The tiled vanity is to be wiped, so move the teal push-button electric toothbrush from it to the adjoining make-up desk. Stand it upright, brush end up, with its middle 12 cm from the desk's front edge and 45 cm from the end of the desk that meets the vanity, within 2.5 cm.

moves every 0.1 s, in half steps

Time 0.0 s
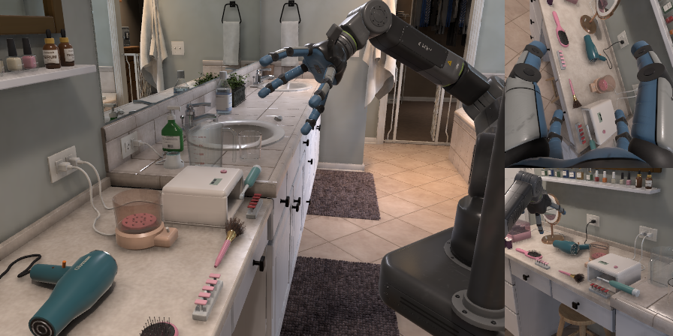C519 R515532463430556456449503586150t500414647i586500647m500586647r414500647e638542500

hold
R500502503501500499500t500506500i494500500m500494500r506500500
R499502507503500497500t500512500i489500500m500489500r511500500
R496506513508502494500t500511500i489500500m500489500r511500500
R494508521512502490500t500509499i490500499m500490499r510500499
R491514533521504484500t500506500i489500500m500489500r511500500
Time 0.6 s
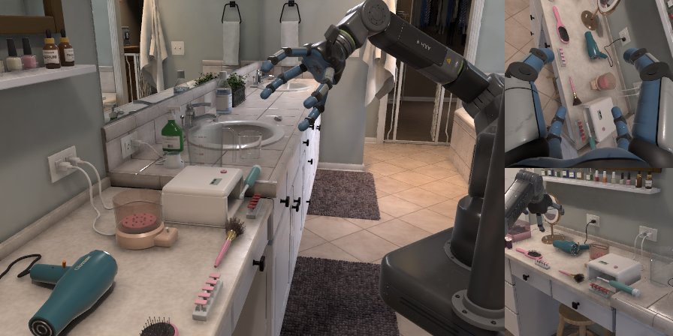C519 R515533465431560458449502586130t500427647i573500647m500573647r427500647e637540500

R490518543526504478500t500505500i489500500m500489500r511500500
R488522551532506475500t500505500i488500500m500488500r512500500
R485526557536506470500t500507500i489500500m500489500r511500500
R484528561539508468500t500508500i489500500m500489500r511500500
R482530563541508467500t500508500i488500500m500488500r512500500
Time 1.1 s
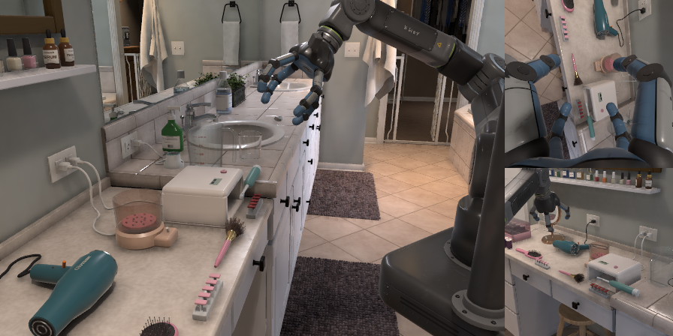C519 R513538475442578474451493587104t500437647i556500647m500556647r444500647e632528499

R484530564541508467500t500508500i495500500m500495500r505500500
R484532564541508467500t500509500i495500500m500495500r505500500
R485532563541508467500t500509500i497500500m500497500r503500500
R484534561540506466500t500501500i499500500m500499500r501500500
R482534563539506468500t500507499i485500498m500485498r515500498
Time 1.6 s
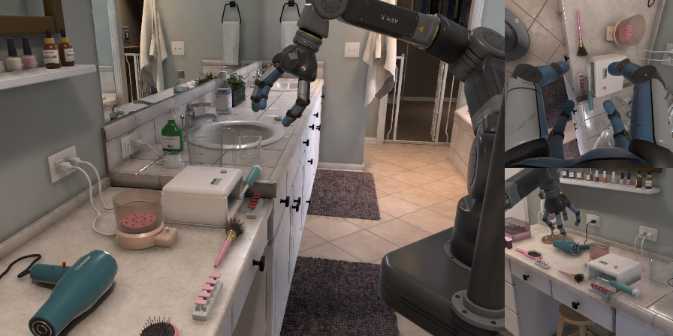C519 R510545488461592500453480586084t500449647i549500647m500549647r451500647e622514494

R482538566536506468500t500503500i498500500m500498500r502500500
R483542571532506469500t500507500i492500499m500492499r508500499
R480548577527504474500t500501500i506500500m500506500r494500500
R479552584522504477500
R479556590516502480500
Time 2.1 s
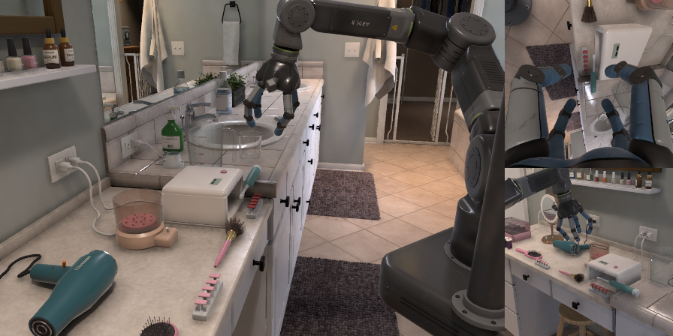C519 R507553503480596520450472582076t500453646i545500646m500545646r455500646e610508491

R479560593512502481500
R479564596509500481500
R479566596508500483500
R479568596507500484500
R478568594507500484500
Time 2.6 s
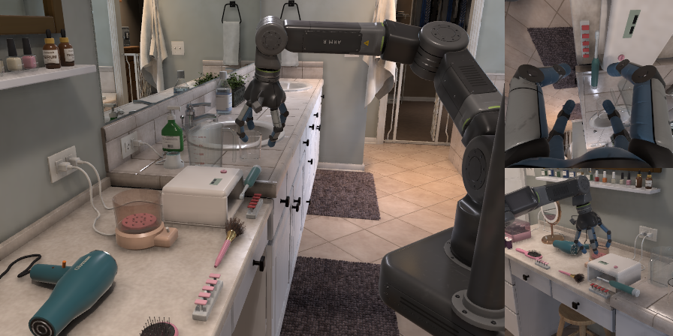C519 R503566522493596527447474581078t500453646i547500646m500547646r453500646e598513494

R478570594505500486500
R479568590505500486500
R482566584504500487500
R484558573504500487500
R487550564502500489500
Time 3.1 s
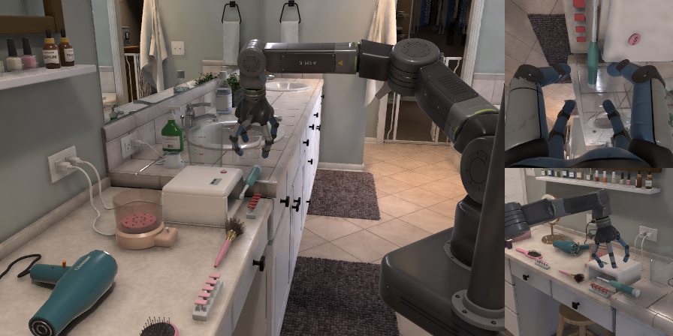C519 R499579539502596529445477580078t500453646i547500646m500547646r453500646e586522496

R490538548
R493528534501500496500
R495516520
R496510510501500499500
hold
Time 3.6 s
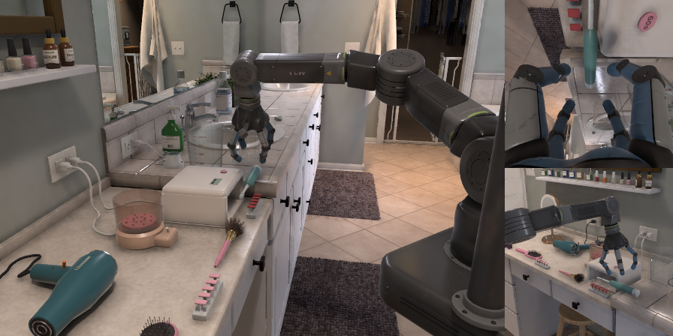C519 R498584546506595529444479580078t500453646i547500646m500547646r453500646e581527496

hold
hold
R500506508t500503500i497500500m500497500r503500500
R502514518t500509500i492500500m500492500r508500500
R505530532t500502500i497500500m500497500r503500500
R504546542t500505499i492500499m500492499r508500499
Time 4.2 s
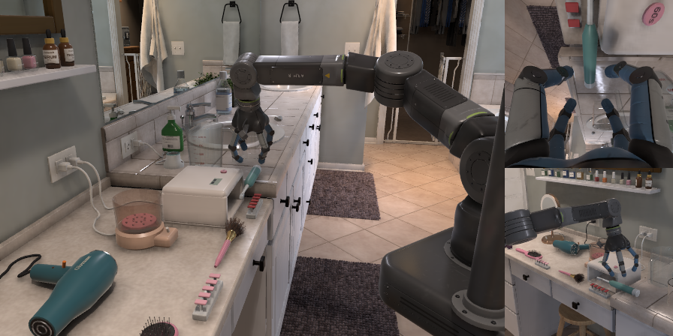C519 R498586549506595530444479580068t500458646i542500646m500542646r458500646e580528497

R504560545t500503500i497500500m500497500r503500500
R503568538500498500500i496500501m500496501r504500501
R504568528t500499501i501500501m500501501r499500501
R503562517t500503499i494500499m500494499r506500499
R502548507t500502500i498500500m500498500r502500500
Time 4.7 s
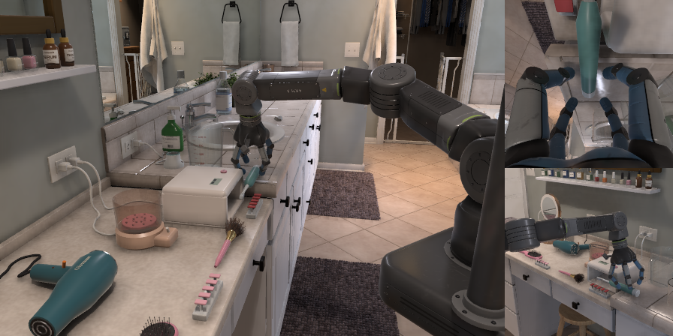C519 R499598556506595529443479580062t500461646i539500646m500539646r461500646e578535499

R500532503i496500499m500496499r504500499
R500522500t500505499i493500498m500493498r507500498
R500514500t500503500i496500500m500496500r504500500
R500510500t500508500i492500501m500492501r508500501
Rt500509502i492500502m500492502r508500502
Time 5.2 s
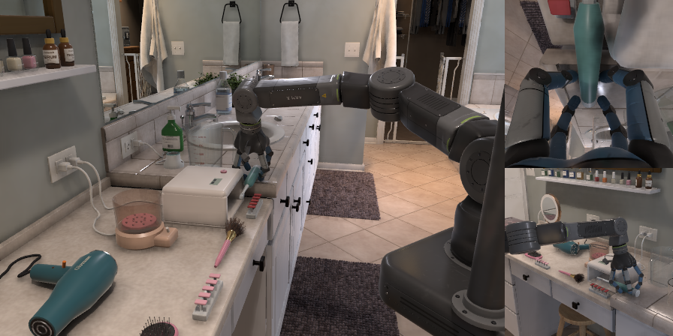C519 R499603556506595530443479580049t500467646i531500646m500532646r469500646e578536499

Rt500503501i497500501m500497501r503500501
Rt500497501i501500500m500495500
Rt500502499i495499498m500495498r505500498
Rt500506498i490500496m500490496r510500496
Rt500509497i486500495m500487495r514501495
Ri487499495
R500504500m499488495
R500498500r511501496
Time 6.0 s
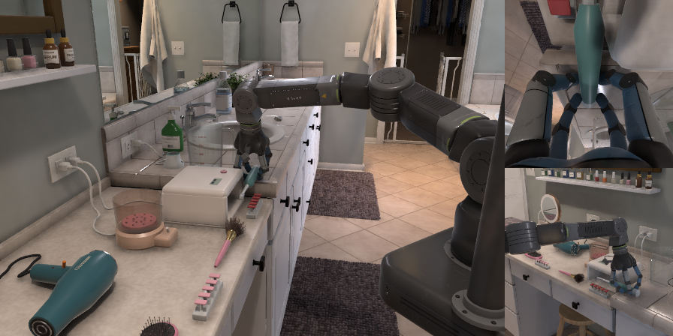C519 R499603556506595530443479580037t500473646i527501646m501526646r474499646e578536499

R501486501
R503468500
R506448500
R510434498i488497496m497490496r510503496
R514436497
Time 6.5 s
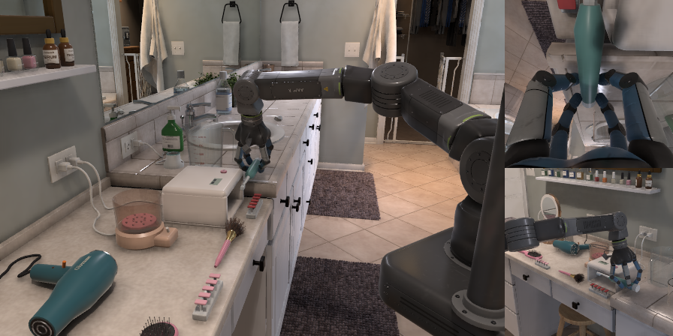C519 R500597556506595530443479580037t500473646i526501646m501525646r474499646e579534499

R511446497
R508462497
hold
Ri488496495
hold
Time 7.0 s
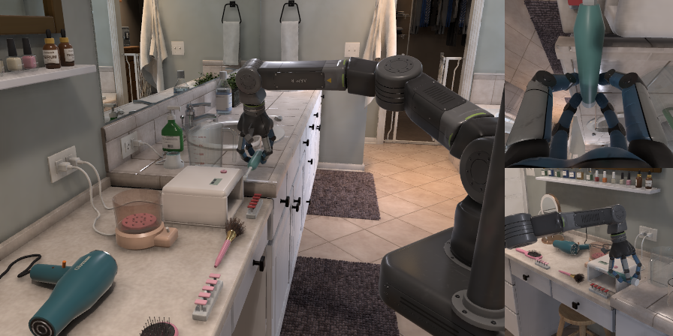C519 R502590555506595530443479579037t500473646i526501646m501525646r474499646e581530498

hold
R497492494496502502500
R495484487493502504500
R489474471488506507500i488495495m496491496r510504496
R486464454482508513500
R478456433474512516500e513494501
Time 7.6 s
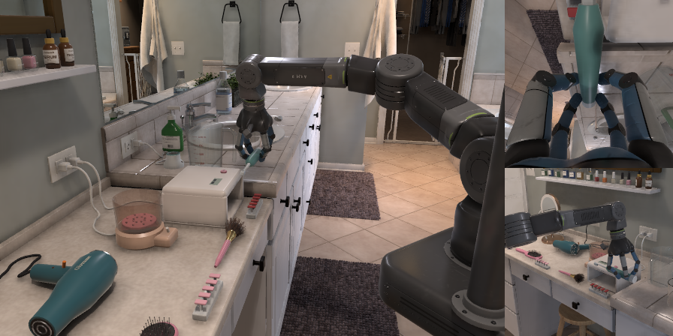C519 R500587552503597524446481582037t500472646i526500646m501525646r474499646e581529498

R475450416467514521500
R468452399464516524500
R467458389460518525500
R464466384460520525500
R462472380458520527500
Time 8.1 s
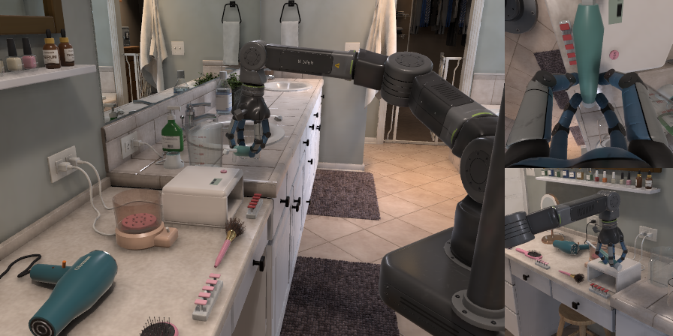C519 R494578532489599502458494590037t500472646i526500646m501525646r474499646e586528499

R461480378458520527500i488494495m495491497
R462486377458518527500
R460494375458518527500
R462498374457518528500
R462504374457520528500
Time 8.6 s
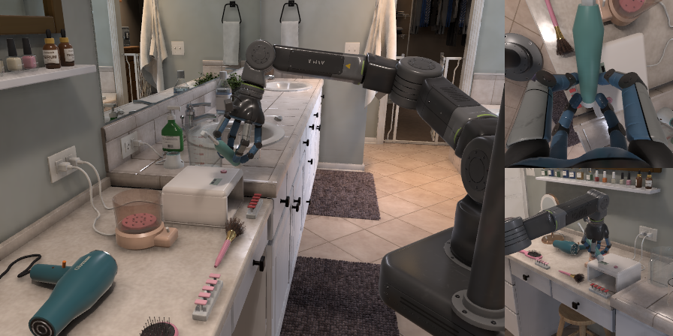C519 R485576507470593478469512594037t500472646i526500646m501525646r474499646e593531502

R462508374457520528500
R462514374458520527500
R462518374458518527500
R462524377457518528500
R462528377457518528500
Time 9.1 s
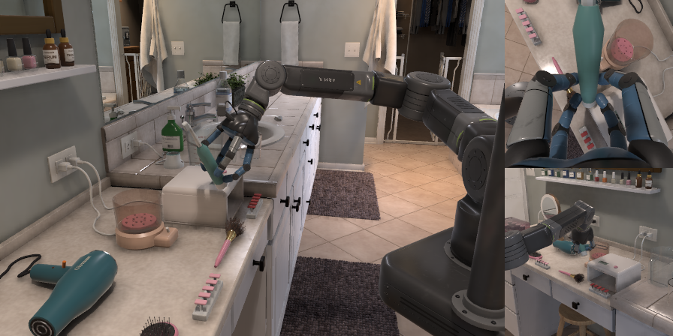C519 R477578482450577460477533591037t500472646i526500646m501525646r474499646e599540505

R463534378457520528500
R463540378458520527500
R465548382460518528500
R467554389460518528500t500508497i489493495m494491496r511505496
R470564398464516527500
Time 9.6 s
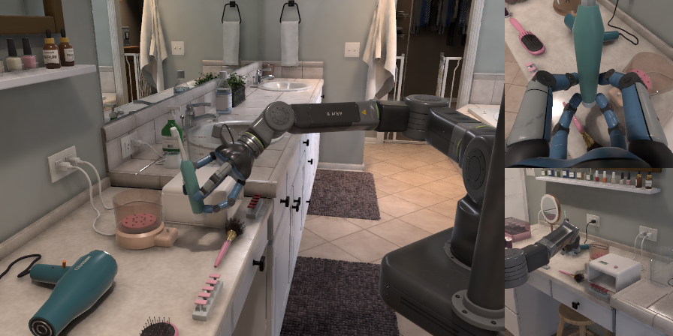C519 R469586458432553449481554582037t500473646i526500646m501525646r474499646e602553507

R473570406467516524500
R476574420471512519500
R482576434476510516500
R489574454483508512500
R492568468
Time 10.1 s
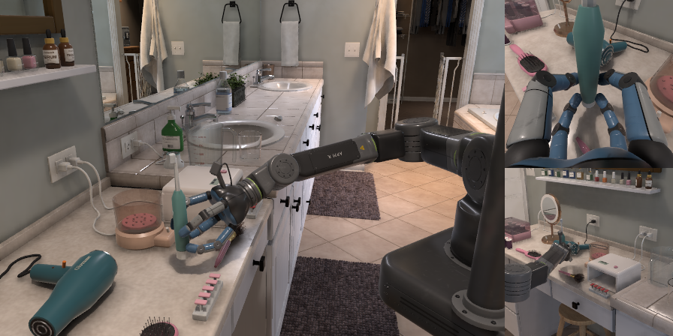C519 R464598444422535447480565573037t500473646i526500646m500525646r474499646e599566507

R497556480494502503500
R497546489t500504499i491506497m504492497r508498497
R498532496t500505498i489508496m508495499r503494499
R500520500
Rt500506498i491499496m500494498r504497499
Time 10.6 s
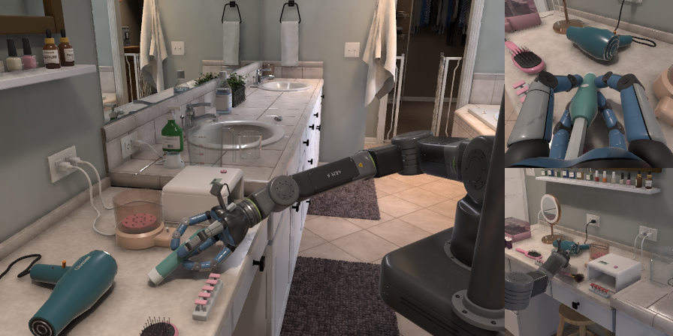C519 R463607441421531447479568571026t500476645i521502644m502518643r481498644e598574505

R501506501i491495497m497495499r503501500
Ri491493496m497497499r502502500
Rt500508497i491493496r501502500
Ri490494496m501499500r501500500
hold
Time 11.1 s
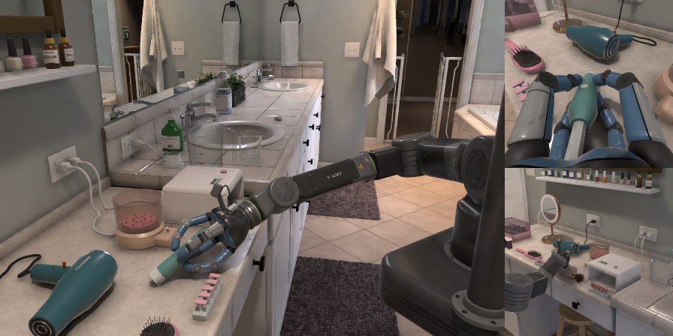C519 R463608441421530447479568571024t500476646i522497645m499516643r481500644e598574505

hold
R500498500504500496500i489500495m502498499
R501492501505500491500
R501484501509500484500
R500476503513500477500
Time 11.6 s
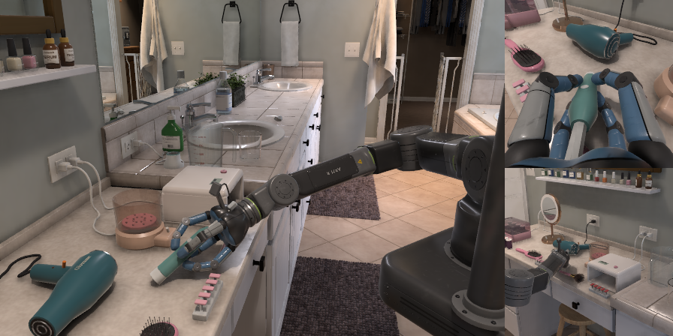C519 R464607441422534448481567572025t500477645i522495645m500517644r481499645e597568506

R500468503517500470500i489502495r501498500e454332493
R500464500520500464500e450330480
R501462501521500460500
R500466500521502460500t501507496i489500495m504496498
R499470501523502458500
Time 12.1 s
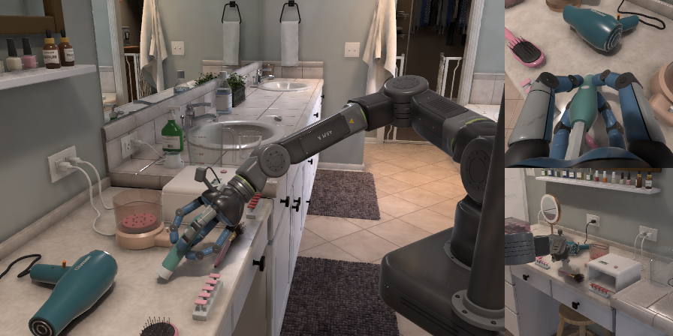C519 R464602442433558454496560580025t500478645i521496645m499518644r480499645e588539503

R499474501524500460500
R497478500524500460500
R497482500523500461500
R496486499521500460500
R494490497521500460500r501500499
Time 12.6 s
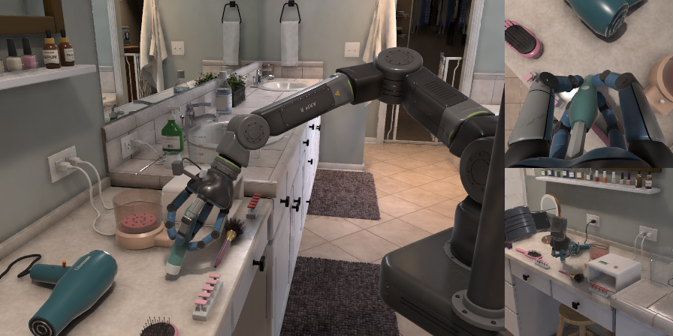C519 R464599442452580465511546588025t500478645i520497645m501518644r480499645e577525494

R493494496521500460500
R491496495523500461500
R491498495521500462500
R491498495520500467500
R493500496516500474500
